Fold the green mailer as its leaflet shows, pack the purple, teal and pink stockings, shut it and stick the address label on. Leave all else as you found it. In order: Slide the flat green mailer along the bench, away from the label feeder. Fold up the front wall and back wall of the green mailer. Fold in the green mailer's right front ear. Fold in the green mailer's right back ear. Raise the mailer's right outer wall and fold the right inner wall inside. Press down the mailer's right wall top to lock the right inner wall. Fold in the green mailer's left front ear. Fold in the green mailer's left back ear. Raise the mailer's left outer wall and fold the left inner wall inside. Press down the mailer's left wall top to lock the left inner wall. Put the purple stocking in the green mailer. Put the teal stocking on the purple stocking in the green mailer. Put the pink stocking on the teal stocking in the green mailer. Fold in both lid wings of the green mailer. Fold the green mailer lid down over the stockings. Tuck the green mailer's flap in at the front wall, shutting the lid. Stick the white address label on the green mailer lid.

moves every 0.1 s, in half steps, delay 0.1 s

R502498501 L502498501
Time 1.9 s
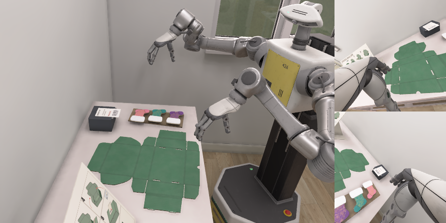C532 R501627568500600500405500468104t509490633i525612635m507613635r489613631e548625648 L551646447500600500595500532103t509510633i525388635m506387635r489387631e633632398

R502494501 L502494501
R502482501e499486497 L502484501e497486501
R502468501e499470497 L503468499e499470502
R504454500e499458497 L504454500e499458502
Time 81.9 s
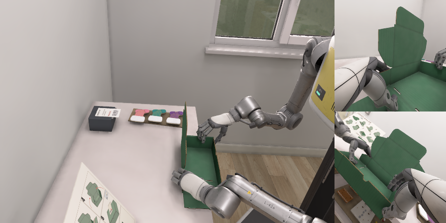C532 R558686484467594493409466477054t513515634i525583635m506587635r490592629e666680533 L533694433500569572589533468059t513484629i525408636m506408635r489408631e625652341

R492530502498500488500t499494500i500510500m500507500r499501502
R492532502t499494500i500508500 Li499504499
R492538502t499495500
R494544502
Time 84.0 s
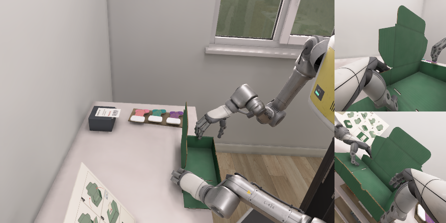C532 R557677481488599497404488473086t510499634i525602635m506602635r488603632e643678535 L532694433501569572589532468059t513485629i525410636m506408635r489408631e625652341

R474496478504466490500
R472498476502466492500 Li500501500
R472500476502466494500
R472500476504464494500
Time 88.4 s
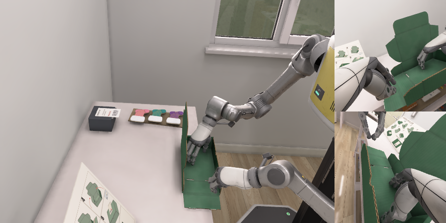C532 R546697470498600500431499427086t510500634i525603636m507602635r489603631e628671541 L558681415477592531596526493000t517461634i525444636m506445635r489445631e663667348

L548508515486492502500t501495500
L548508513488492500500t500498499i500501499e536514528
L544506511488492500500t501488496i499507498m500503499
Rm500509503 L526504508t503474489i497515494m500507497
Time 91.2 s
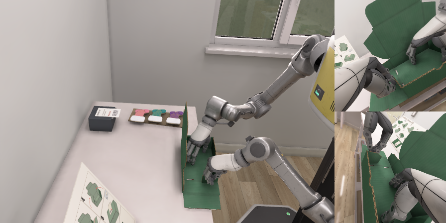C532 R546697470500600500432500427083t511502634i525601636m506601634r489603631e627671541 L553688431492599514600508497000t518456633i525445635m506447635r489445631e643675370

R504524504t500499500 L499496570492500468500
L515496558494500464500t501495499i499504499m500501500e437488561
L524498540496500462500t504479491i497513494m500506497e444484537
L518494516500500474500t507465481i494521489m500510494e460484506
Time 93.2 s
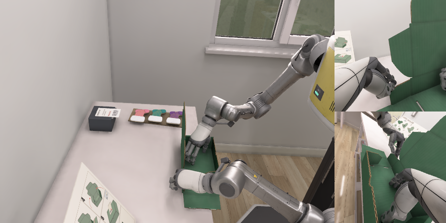C532 R546697470500600500432500427083t511502634i525601636m506601634r489603631e627671541 L523689424476583550596529497000t519449630i525444636m505450633r489445631e639673367

L542502518486496506500t502493495i500513495m500498501
L542502526484496506500t500502499i500507498m501496502
L540500530484494506500t498510503i498500501m501494504
L534498526488496506500t498509503m501495503
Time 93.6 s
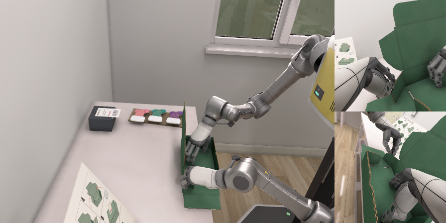C532 R546697470500600500432500427083t511502634i525601636m506601634r489603631e627671541 L532689426471586541594533497000t519449628i528443636m506452632r489445631e649677373

L518500514494498504500t499503502i498505499m500497502r500504500
L504500504t503485494i496514494m500502498r499500500
Lt506470484i494522488m499507495r500499500
Lt507467481i494523487m499508495
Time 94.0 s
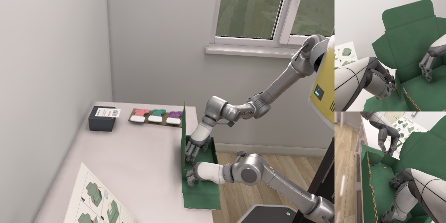C532 R546697470500600500432500427083t511502634i525601636m506601634r489603631e627671541 L536689429467588535593536498000t519452630i526444636m506449633r489447632e654679378

Lt507470482i494524487
Lt506472483
L500500502t506475484i495526487m501500500
Lt504482489i496522491m501497502
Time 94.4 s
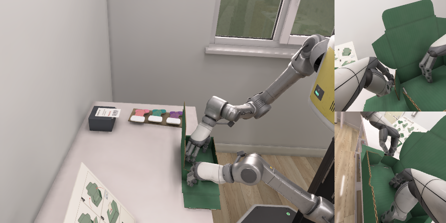C532 R546697470500600500432500427083t511502634i525601636m506601634r489603631e627671541 L536689429467588535593536498000t520445629i525441636m505457629r489445631e654679378

Lt502490494i497517494m501495503
Lt501498497i500513496m500494503
Lt502491494i499518493m500497502
Lt505479488i494522490m500501500
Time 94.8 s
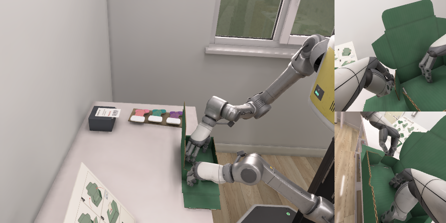C532 R546697470500600500432500427083t511502634i525601636m506601634r489603631e627671541 L536689429467588535593536498000t519447628i527442637m506454630r489445632e654679379

L506498514496498502500t506474485i493524488m500503498
L510498532490496506500t506472483i492525487m500503498e508506530
L513498544486494508500t506473484e506506528
L513498546484494510500t506473484i493528486e502504524
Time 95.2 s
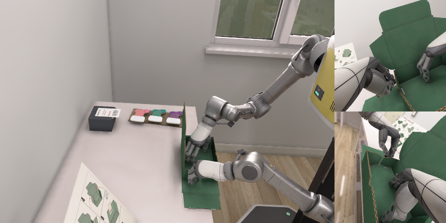C532 R546697470500600500432500427083t511502634i525601636m506601634r489603631e627671541 L537689432465588532593538498000t520445628i526441637m506455630r489445632e655679382

L506498542486494512500t506474484i493526487m499501500e500504520
L494500536488494514500t504481488i494521490m499499501e494502516
L488500532490494516500t502489493i496517493m499497502e490500514
L486502532490496516500t501497497i498513496m500495503e490500514
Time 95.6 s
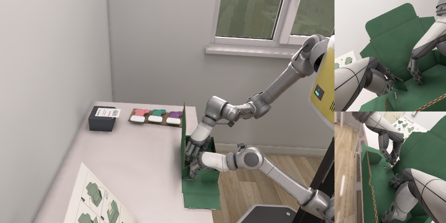C532 R546697470500600500432500427083t511502634i525601636m506601634r489603631e627671541 L537688441454587519588547498000t520444629i526440637m505455630r489445632e654680387

L486502526492496518500t499506500i498507498m501494503e490500508
L484502516494496518500t498511502i497501500m501494503e488500500
L482502512494496518500e486498494
L482500508496496518500e484498492
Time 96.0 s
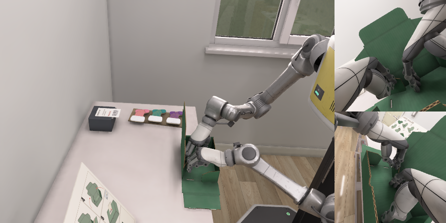C532 R546697470500600500432500427083t511502634i525601636m506601634r489603631e627671541 L534688445443581513582558498000t519452629i526443636m506450633r489445632e651680388

L500488488498506514500e495492456
L524472458500520506500e507484408
L533464442502528502500t499506501i501495501m500494501r500495500e511472378
L533468442502530502500t497518502i502483503m501482502r500487501
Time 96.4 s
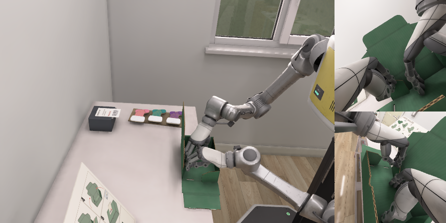C532 R546697470500600500432500427083t511502634i525601636m506601634r489603631e627671541 L535684441438576516576564491000t518456630i526444636m506447634r489445632e652677372

L529474448502532502500t495528502i501475502m500471501r500475501
L525476450504532500500t496524501i500477500m500479500r500475500
L527478450506530502500i498480499m500485500r500483499
L533482450506530504500t499505501i498492498m500493500
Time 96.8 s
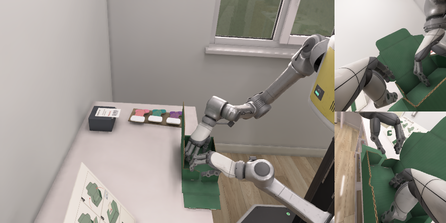C532 R546697470500600500432500427083t511502634i525601636m506601634r489603631e627671541 L541679431441575530572565477044t513481633i527420638m506421636r489421633e653669353

L547490451506524508500t500501501
L561502453508516514500i499502499
L576514463510508518500t500499500i500501499
L582524473510498522500
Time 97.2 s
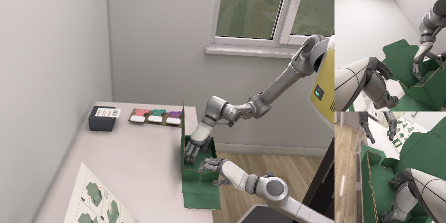C532 R546697470500600500432500427083t511501634i525600636m506601634r489603631e627671541 L551676421443570544563571468056t513486633i525413637m507414636r489414632e666663342

L580532479510490524500t500499501i500501499
L578538481510488524500
L564546483510486524500
L544554487510482524500
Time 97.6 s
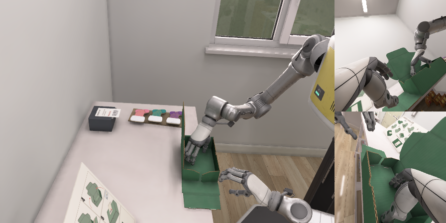C532 R546697470500600500432500427083t511502634i525601636m506601634r489603631e627671541 L568681416431556546551583476055t513485634i525414635m506414636r489414632e697670366

L524560492508480522500
L508566496506480522500
L498570498506480522500
L490570500506480520500e465516562
